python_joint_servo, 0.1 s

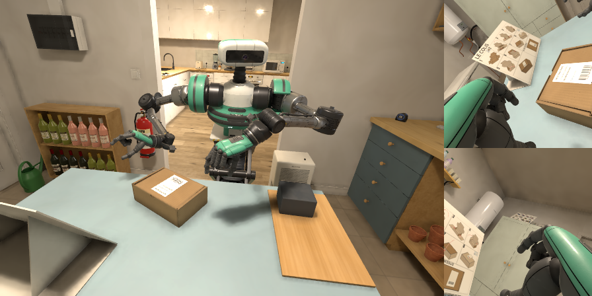R joints -38 71 10 135 -54 -89 107, 427 -454 968, 67 -64 -37, 27 -26 93, 41, tips 15 8 124, 15 85 125, 7 44 74, -10 40 66, -21 39 59. L joints 93 32 -77 87 99 -49 -19, 575 -35 1003, 10 -24 -97, -36 90 -26, 42, tips 15 -8 125, 14 -85 126, 6 -44 74, -10 -40 66, -21 -39 60. Torso joints 220. Base. Camera 1120 15 1341, -90 -7 -43, -10 99 4
right.servo_j([-0.671, 1.240, 0.170, 2.354, -0.941, -1.554, 1.872])
right.gripper.move(0.041)
right.move_thumb(0.015, 0.008, 0.124)
right.move_index(0.015, 0.085, 0.125)
right.move_middle(0.007, 0.044, 0.074)
right.move_ring(-0.010, 0.040, 0.066)
right.move_little(-0.021, 0.039, 0.059)
left.servo_j([1.619, 0.565, -1.351, 1.515, 1.736, -0.854, -0.339])
left.gripper.move(0.042)
left.move_thumb(0.015, -0.008, 0.125)
left.move_index(0.014, -0.085, 0.126)
left.move_middle(0.006, -0.044, 0.074)
left.move_ring(-0.010, -0.040, 0.066)
left.move_little(-0.021, -0.039, 0.060)
torso.move(0.220)
base.move(0.000, 0.000, 0.000)

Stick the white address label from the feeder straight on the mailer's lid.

finish()
